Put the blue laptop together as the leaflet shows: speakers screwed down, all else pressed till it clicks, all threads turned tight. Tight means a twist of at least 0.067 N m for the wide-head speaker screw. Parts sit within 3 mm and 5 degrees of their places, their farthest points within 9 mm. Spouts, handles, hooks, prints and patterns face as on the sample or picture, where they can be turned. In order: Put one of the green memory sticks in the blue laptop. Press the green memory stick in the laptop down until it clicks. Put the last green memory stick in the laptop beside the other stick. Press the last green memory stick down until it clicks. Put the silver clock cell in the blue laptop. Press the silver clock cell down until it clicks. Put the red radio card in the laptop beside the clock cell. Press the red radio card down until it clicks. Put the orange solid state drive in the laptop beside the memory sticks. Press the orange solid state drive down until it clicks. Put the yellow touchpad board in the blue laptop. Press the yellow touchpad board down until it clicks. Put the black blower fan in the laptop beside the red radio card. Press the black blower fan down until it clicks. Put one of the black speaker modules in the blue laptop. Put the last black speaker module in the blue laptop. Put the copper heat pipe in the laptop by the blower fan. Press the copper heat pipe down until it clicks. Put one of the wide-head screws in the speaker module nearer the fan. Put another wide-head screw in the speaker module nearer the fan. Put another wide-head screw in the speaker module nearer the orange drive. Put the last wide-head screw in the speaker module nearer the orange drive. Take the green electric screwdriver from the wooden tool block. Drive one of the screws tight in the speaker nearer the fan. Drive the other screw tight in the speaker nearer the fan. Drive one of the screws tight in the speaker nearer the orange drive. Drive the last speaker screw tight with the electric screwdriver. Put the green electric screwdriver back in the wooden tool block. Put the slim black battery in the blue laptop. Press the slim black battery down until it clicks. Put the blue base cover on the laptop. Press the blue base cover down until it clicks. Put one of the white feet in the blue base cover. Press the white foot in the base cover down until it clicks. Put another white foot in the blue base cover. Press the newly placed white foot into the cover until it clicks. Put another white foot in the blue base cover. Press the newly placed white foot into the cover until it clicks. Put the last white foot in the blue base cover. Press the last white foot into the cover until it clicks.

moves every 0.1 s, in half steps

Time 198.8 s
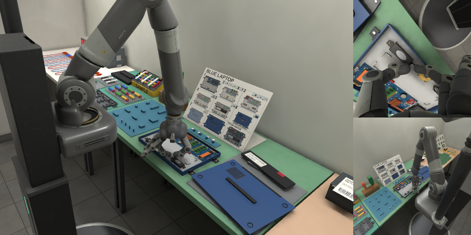C528 R505678493500600498400500509007t500484657i530621660m500514660r470618662e480515478

R500482500i500503498r500508494
R502480501i500505496r500505496
R500484500i500503497
R500488500
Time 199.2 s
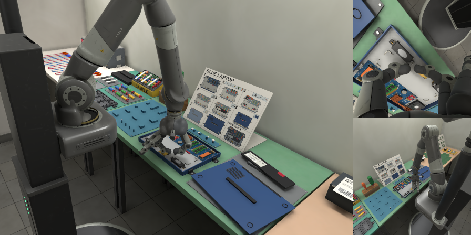C528 R505674493500600498400500509007t500484657i530624657m500514660r470622659e477512476

Rr500503497
R500498500
hold
hold
R490498513500512500500t500498501m500502500
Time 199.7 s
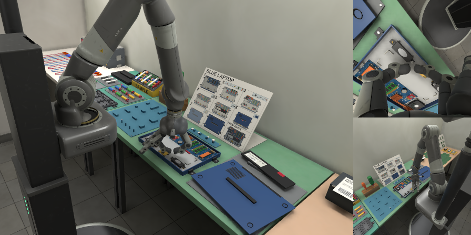C528 R505673494500600498401500510007t500484657i530624657m500514660r470622659e476511475

R475496529500526500500
R458494548500540500500t500498500
R445492564501554498500t500499500
R439492572501562498500
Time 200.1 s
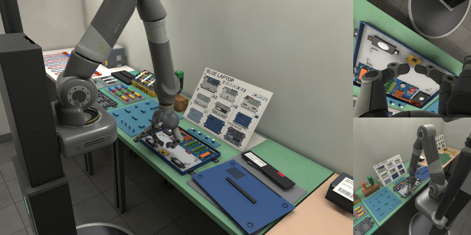C528 R497672503500600499408501538010t500482658i530624657m500516660r470622659e470510484

R437492575500564500500
R437494575500564500500
R437496575503564500500
R434500575503566500500
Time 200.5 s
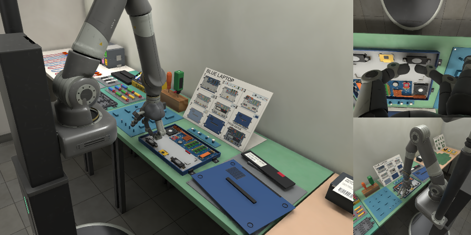C528 R482671520501600499437501578010t500482658i530624657m500516660r470622659e458508497

R435500574502566501500
R437500575502564501500e438506553
R437500575500564500500e434508552
R433500577500566500500e433510547
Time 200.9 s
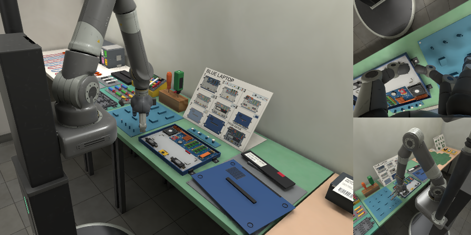C528 R467671539500600499490501599010t500482658i530624657m500516660r470622659e445510509

R434500575502564501500e434510542
R437500575503564500500e435512538
R437500575503564500500e432516536
R435502574502564501500e431520533
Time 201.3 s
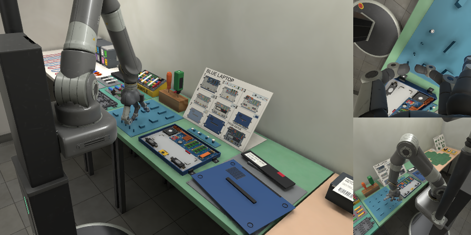C528 R452671555500600499539500592010t500482658i530624657m500516660r470622659e429513518

R436502572500564500500e431522530
R444502565500556500500e438522525
R453502554503546500500e447520519
R468500538503534500500
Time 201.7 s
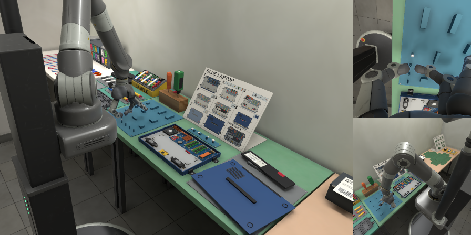C528 R441671569500600499572500569010t500482658i530624657m500516660r470622659e415518524

R479500524502522501500
R491500511502510501500
hold
hold
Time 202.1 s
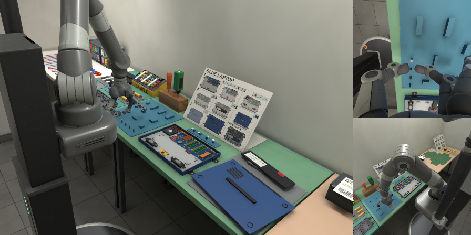C528 R439671571500600500577500564010t500482658i530624657m500516660r470622659e412519525

hold
R500518500
R498534499
R500536500
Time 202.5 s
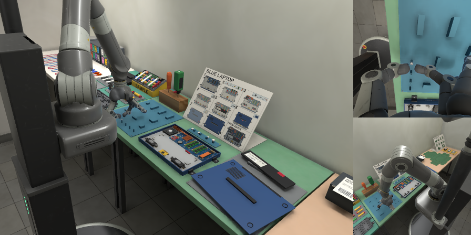C528 R439676571500600500577500564010t500482658i530624657m500516660r470622659e413521528

R501528498
R500514497500500500500
hold
R500500500
hold
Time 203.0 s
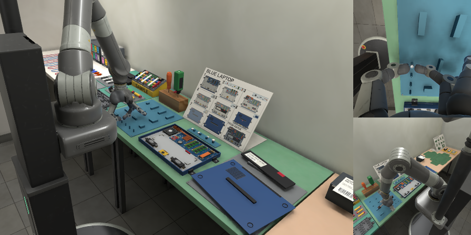C528 R439679571500600500577500564010t500482658i530624657m500516660r470622659e413523530

Rt500504500m500496500r500502498
Rt500505500m500495500
Rt500505500m500495500
Rt500504500m500495500
